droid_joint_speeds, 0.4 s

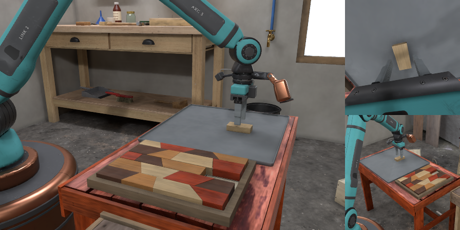R joints -27 31 96 0 53 30, 785 365 608, 0 0 -100, 6 100 0, 55. Camera 939 -603 926, -36 88 -30, 93 38 -1

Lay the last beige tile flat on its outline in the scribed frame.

[0.00, 0.02, 0.01, 0.00, -0.03, 0.00, 0.60]
